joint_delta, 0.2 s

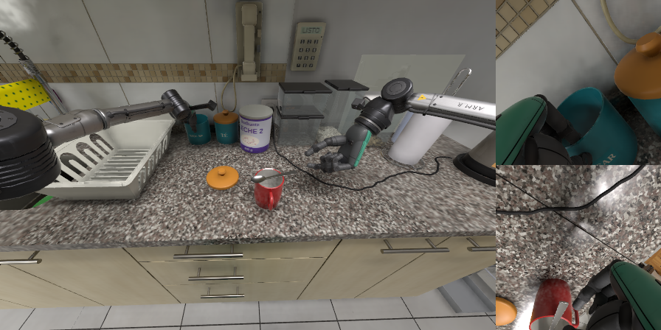R joints 117 61 -110 91 -44 80 -60, 494 -182 1035, -3 96 -29, -22 -29 -93, 10, tips 15 28 124, 15 64 125, 6 43 74, -10 40 66, -21 39 60. L joints 104 23 -110 52 60 -42 62, 787 205 982, 30 5 -95, -94 -18 -30, 0, tips 16 -38 124, 17 -51 126, 6 -45 63, -10 -43 56, -22 -42 51. Torso joints 242. Camera 146 -2 1304, 77 -2 -63, -3 -100 0

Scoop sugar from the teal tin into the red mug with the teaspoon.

R419509531452561488300499t500500500i500501500m499500499r500501500l500500500 L503503500506496499504500t502487495i501509497m500500500r500500500l501501501
